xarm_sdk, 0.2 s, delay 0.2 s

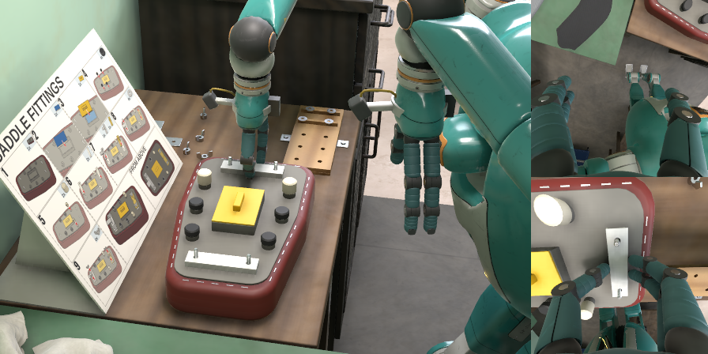R 476 -132 81, 0 -1 -100, -22 -98 1, 25, tips 0 -22 145, 12 20 146, -12 20 146. L 301 250 290, 0 0 -100, 0 -100 0, 126, tips 0 75 145, 12 -74 147, -12 -74 147. Base. Camera 543 1144 912, -6 -83 -56, -100 6 1
right.set_servo_cartesian([475.7, -132.5, 81.1, 179.3, 0.0, -12.5])
right.set_gripper_position(171)
right.move_thumb(0.0, -22.1, 145.3)
right.move_index(11.5, 20.4, 146.2)
right.move_middle(-11.5, 20.3, 146.3)
left.set_servo_cartesian([300.7, 249.9, 290.5, 179.9, -0.1, 0.1])
left.set_gripper_position(850)
left.move_thumb(0.0, 75.1, 145.4)
left.move_index(11.5, -74.1, 146.5)
left.move_middle(-11.5, -74.1, 146.5)
base.move(0.0, 0.0, 0.0)

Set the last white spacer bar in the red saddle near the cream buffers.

right.set_servo_cartesian([492.7, -185.8, 113.5, 179.2, -1.0, 8.5])
right.set_gripper_position(269)
right.move_thumb(0.0, -29.1, 145.5)
right.move_index(11.5, 27.6, 146.3)
right.move_middle(-11.5, 27.3, 146.3)
left.set_servo_cartesian([300.7, 249.8, 290.8, 179.9, -0.1, 0.1])
base.move(-0.2, 0.0, 0.0)
